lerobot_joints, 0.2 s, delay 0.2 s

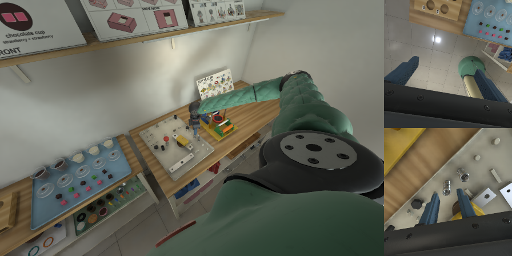R joints 66 70 -98 107 -108 64 -21, 631 -470 88, 0 0 -100, -89 45 0, 35. L joints -7 109 12 104 109 -90 18, 625 635 594, 0 0 -100, 0 -100 0, 110. Torso joints 851. Base. Head -38 47. Camera 123 -47 830, 54 -42 -73, -61 -79 0
{"right_j1.pos": 66.1, "right_j2.pos": 70.1, "right_j3.pos": -97.6, "right_j4.pos": 106.9, "right_j5.pos": -108.1, "right_j6.pos": 63.9, "right_j7.pos": -21.4, "right_grip.pos": 32, "left_j1.pos": -7.3, "left_j2.pos": 108.7, "left_j3.pos": 12.5, "left_j4.pos": 104.4, "left_j5.pos": 109.0, "left_j6.pos": -89.6, "left_j7.pos": 17.6, "left_grip.pos": 100, "t1.pos": 851.0, "forward.pos": 0.0, "left.pos": 0.0, "turn_left.pos": 0.0, "pan.pos": -37.6, "tilt.pos": 46.9}

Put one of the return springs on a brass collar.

{"right_j1.pos": 64.5, "right_j2.pos": 68.9, "right_j3.pos": -97.8, "right_j4.pos": 105.0, "right_j5.pos": -109.0, "right_j6.pos": 62.1, "right_j7.pos": -21.5, "right_grip.pos": 32, "left_j1.pos": -7.2, "left_j2.pos": 108.6, "left_j3.pos": 12.4, "left_j4.pos": 104.5, "left_j5.pos": 109.0, "left_j6.pos": -89.6, "left_j7.pos": 17.6, "left_grip.pos": 100, "t1.pos": 851.0, "forward.pos": 0.1, "left.pos": 0.0, "turn_left.pos": 0.0, "pan.pos": -37.5, "tilt.pos": 46.9}
